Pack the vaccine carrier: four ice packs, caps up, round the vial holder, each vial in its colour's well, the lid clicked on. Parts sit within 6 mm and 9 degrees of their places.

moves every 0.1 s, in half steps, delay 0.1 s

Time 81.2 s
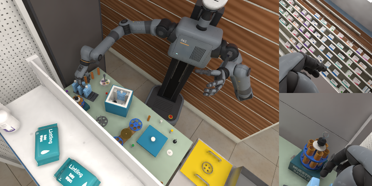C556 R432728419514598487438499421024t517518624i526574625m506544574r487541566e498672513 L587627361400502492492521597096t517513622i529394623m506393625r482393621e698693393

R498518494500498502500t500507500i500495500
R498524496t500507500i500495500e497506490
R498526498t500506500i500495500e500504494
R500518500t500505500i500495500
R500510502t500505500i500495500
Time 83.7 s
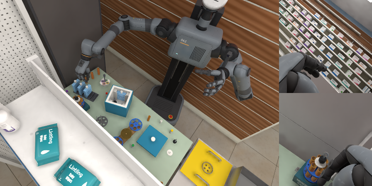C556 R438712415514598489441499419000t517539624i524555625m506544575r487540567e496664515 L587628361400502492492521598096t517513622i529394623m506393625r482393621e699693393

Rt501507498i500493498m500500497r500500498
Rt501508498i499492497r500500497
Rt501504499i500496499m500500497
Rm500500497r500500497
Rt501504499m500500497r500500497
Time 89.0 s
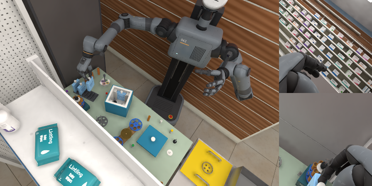C556 R444703413514598488442498418003t516532624i524558625m506545563r486543556e496661517 L587628361400502492492521597096t517513622i529394623m506393625r482393621e699692393

R592468469500496498500
R594470470500494500500e500486506
R596472470500494500500t504510498
R596474470500496498500
R596476472500496498500
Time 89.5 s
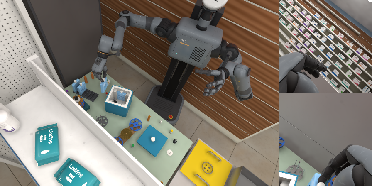C556 R472694404514598489446498416003t516532624i524558625m506545563r486543556e497658518 L587627361400502492492521597096t517513622i529394623m506393625r482393621e698693393

R596478472500494500500
R596486472500494500500
R592496473500496498500e488468479
R574518476500496498500
R553536482500496498500
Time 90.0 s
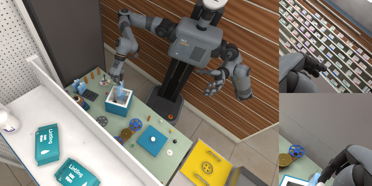C556 R497690397515598490450499414004t517532624i524558625m506545563r486543556e494651513 L587627361400502492492521597096t517513622i529394623m506393625r482393621e698693393

R527542490500496498500
R508536497
R502520500
hold
R500498500
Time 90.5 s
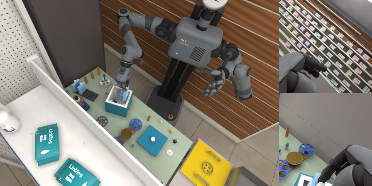C556 R503699395516598491451499413004t517531624i524558625m506545563r486543556e493652511 L587628361400502492492521598096t517513622i529394623m506393625r482393621e699693393

hold
R500502500
R502512500
R504522498
R506526496
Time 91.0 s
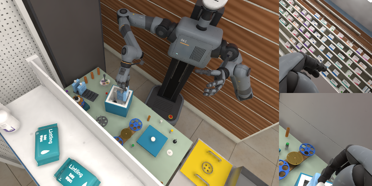C556 R503701395516598491452499413004t517531624i524558625m506545563r486543556e493653511 L587627361400502492492521597096t517513622i529394623m506393625r482393621e698693393

R506526498
R502524500
R500522502
hold
R500502500
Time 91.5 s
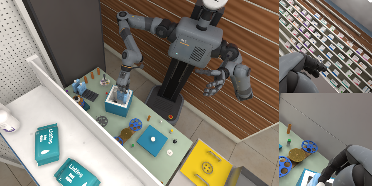C556 R504708394516598490452499412004t517531624i524558625m506545563r486543556e493657511 L587628361400502492492521598096t517513622i529394623m506393625r482393621e699693393

hold
hold
R500524500
R500550498504502502500
R500566496
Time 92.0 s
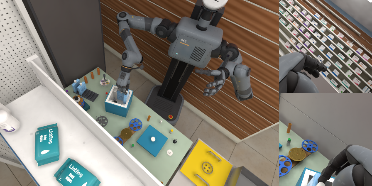C556 R504712394516598491451500413004t517531624i524558625m506545563r486543556e493661510 L587627361400502492492521597096t517513622i529394623m506393625r482393621e699693393

R500570496502500500500
R500562498502500500500
R500546500
R500534500
R500526500
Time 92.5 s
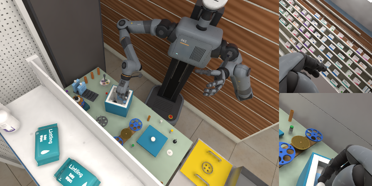C556 R504727393515599493451502413004t517531624i524558625m506545563r486543556e495670508 L587627361400502492492521598096t517513622i529394623m506393625r482393621e698693393

R500514500
hold
hold
Rt501506499i499495499
Rt500499500i500499500
Ri500501500
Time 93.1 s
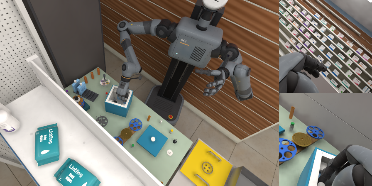C556 R504730393515599493451501413005t517531624i524558625m506545563r486543556e496672508 L587627361400502492492521597096t517513622i529394623m506393625r482393621e699693393

Rt500499500i500502500
Rt500498500i500502500
Rt500497500i500503500
Rt501494499i501507499m500499504r500499504
Rt500495499m500498507r500499505
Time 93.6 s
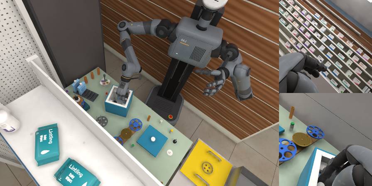C556 R504731393515599493451501413010t517527624i525562625m506545564r486542557e496672508 L587627361400502492492521597096t517513622i529394623m506393625r482393621e699693393

Rt500498500m500499508r500499505
Rt500501500i500502500m500500507r500499506
Rm500500505r500499505
Rr500499504
Rm500500502
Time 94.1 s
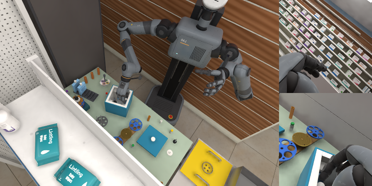C556 R504731393515599493451501413013t517526624i525567624m506544573r487541565e496672508 L587627361400502492492521597096t517513622i529394623m506393625r482393621e699693393

Rr500500501
Rr500500501
R500488500t500494500i501506501
R500464500t500493500i501507501
R500446500500502504500e488462499
R502442500503502510500i500503500
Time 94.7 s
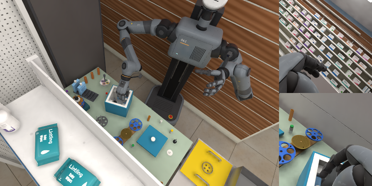C556 R504725393515599493451501413021t517521624i526572625m506544575r487540567e495670508 L587628361400502492492521597096t517513622i529394623m506393625r482393621e699693393

R488454505503504514500
R465474513503504514500
R438492523505504514500
R416498531505504516500
R405498538503504516500
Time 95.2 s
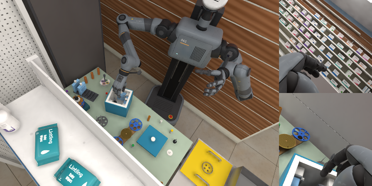C556 R493717397502600496448498415023t517519624i526574625m506544575r487540567e493661509 L587627361400502492492521597096t517513622i529394623m506393625r482393621e698693393

R403498540503504516500
R403498540505504516500
R401498538505504516500e505466516
R401498536505504514500e505474510
R401498536505506514500e503480508
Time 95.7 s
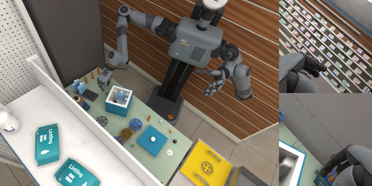C556 R466717408488599500445493417023t517519624i526574625m506544575r487540567e495649516 L587627361400502492492521597096t517513622i529394623m506393625r482393621e698693393

R401498538505506516500e502486504
R401498538505504516500e502492504
R401500538505504516500e500500498 Le500502498
R399502536505504516500e498504496
R407514536505504516500 Le502498504
